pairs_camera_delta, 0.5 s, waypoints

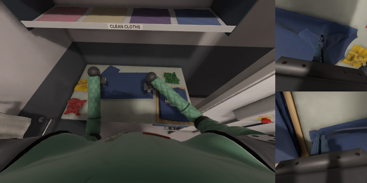R 113 18 907, 1 64 77, -100 0 1, 4. L -331 -49 882, 0 46 89, -100 -1 1, 4. Base. Head 0 58. Camera 1664, 0 -52 -85

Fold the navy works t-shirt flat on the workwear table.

R: position x=-1 y=-8 z=+29 rotation rx=-8.8 ry=-0.3 rz=+0.1 grip=+2 | L: position x=-1 y=-18 z=+62 rotation rx=-13.2 ry=+0.1 rz=+0.1 grip=+2 | base forward=+0 left=+0 turn_left=+0.0 | head pan=-0.1 tilt=-0.1
